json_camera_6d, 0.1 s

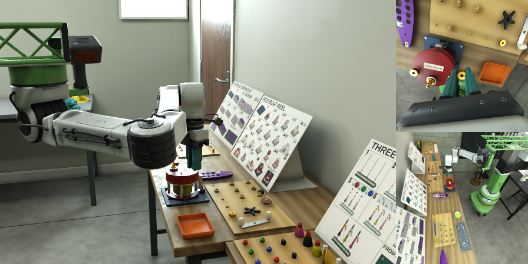R -12 105 1193, 2 96 27, 60 21 -77, 18. Base. Camera 564, -1 -96 -27
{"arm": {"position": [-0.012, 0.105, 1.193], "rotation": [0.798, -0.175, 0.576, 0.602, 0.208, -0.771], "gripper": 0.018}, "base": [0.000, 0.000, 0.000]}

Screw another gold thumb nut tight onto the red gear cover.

{"arm": {"position": [-0.040, 0.101, 1.206], "rotation": [0.461, -0.246, 0.853, 0.887, 0.116, -0.446], "gripper": 0.000}, "base": [0.000, 0.000, 0.000]}
